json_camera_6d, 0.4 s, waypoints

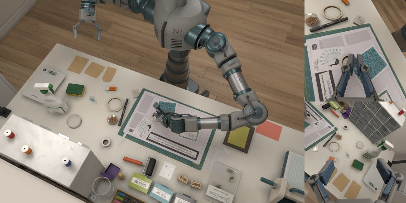R -309 -296 1243, -7 97 22, -90 4 -44, 96. L 28 63 1334, -39 -17 90, 72 -67 19, 7. Base. Camera 1298, -4 -47 -88
{"right": {"position": [-0.309, -0.296, 1.243], "rotation": [0.437, 0.233, -0.869, -0.896, 0.036, -0.442], "gripper": 0.096}, "left": {"position": [0.028, 0.063, 1.334], "rotation": [-0.578, -0.720, -0.384, 0.715, -0.673, 0.187], "gripper": 0.007}, "base": [0.000, 0.000, 0.000]}

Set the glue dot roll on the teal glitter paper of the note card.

{"right": {"position": [-0.309, -0.296, 1.243], "rotation": [0.438, 0.232, -0.868, -0.896, 0.036, -0.442], "gripper": 0.096}, "left": {"position": [0.078, 0.034, 1.394], "rotation": [-0.524, -0.770, -0.365, 0.786, -0.602, 0.141], "gripper": 0.005}, "base": [0.000, 0.001, 0.000]}
